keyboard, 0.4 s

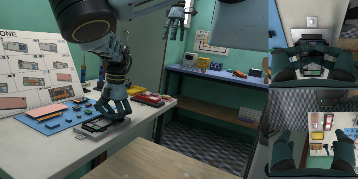R 186 -4 980, 0 100 0, -53 0 -85, 112, tips 19 -66 131, 19 66 131, -19 66 131, -19 -66 131. L -44 288 632, 0 100 1, 85 0 -53, 6, tips 19 10 108, 19 -12 108, -19 -7 108, -19 5 108. Base. Camera 1119, 3 26 96, 99 -11 0

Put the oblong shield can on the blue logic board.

L> a1 r10 z4 thumb 0 8 2 index 0 -10 3 middle 0 -6 2 ring 0 6 2
